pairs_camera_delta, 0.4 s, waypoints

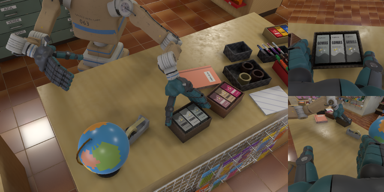R -341 -131 1211, 89 39 24, -12 70 -70, 156, tips 0 -96 181, 43 93 184, 14 93 184, -14 93 184, -43 93 184. L 204 80 1214, 36 91 18, -83 40 -38, 156, tips 0 110 172, 43 -99 180, 14 -99 180, -14 -99 180, -43 -99 180. Camera 1034, 3 -65 -76

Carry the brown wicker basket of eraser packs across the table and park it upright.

R: position x=+0 y=+0 z=+0 rotation rx=+0.0 ry=+0.0 rz=+0.1 thumb thumb_x=+0 thumb_y=+0 thumb_z=+0 | L: position x=-35 y=-44 z=+40 rotation rx=+0.9 ry=+1.9 rz=+2.3 thumb thumb_x=+0 thumb_y=-4 thumb_z=+2 index index_x=+0 index_y=+3 index_z=+1 middle middle_x=+0 middle_y=+3 middle_z=+1 ring ring_x=+0 ring_y=+2 ring_z=+1 little little_x=+0 little_y=+3 little_z=+1
